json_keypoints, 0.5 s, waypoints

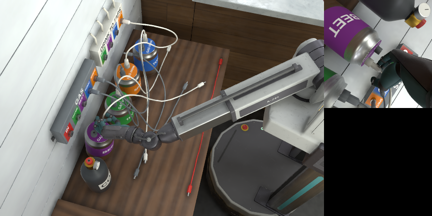R 671 502 985, 88 -47 -10, 47 88 1, 24, tips 15 28 122, 24 66 122, 6 67 123, -8 31 79, -18 32 70. Base. Camera 150 905 2155, 26 -42 -87, -85 -53 0
{"arm": {"points": [565.5, 558.8, 997.0, 660.4, 483.2, 984.3, 681.1, 521.8, 984.8], "thumb": [15.5, 27.8, 121.8], "index": [23.9, 66.5, 122.5], "middle": [6.5, 66.8, 122.8], "ring": [-8.4, 31.1, 78.6], "little": [-18.1, 32.2, 70.3]}, "base": [0.0, 0.0, 0.000]}

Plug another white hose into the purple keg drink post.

{"arm": {"points": [564.0, 558.3, 996.1, 659.8, 484.4, 983.5, 679.0, 520.4, 983.8], "thumb": [15.7, 27.1, 122.1], "index": [23.2, 61.1, 122.6], "middle": [6.4, 67.2, 122.9], "ring": [-8.4, 30.8, 77.4], "little": [-17.7, 32.6, 70.4]}, "base": [0.0, -0.1, 0.000]}
